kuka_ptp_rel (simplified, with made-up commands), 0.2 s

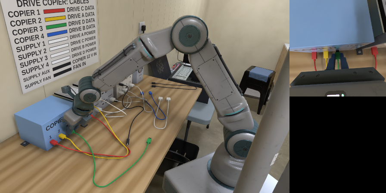R joints -46 31 10 100 -31 26 42, 448 473 41, 37 27 -89, 59 -81 0, 15. Torso joints 579. Base. Camera -248 565 548, 76 -45 -47, -48 -88 6

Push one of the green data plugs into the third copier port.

PTP_REL {A1 0.35, A2 0.85, A3 0.26, A4 -1.30, A5 0.23, A6 0.48, A7 -0.62}
GRIP(0.0)
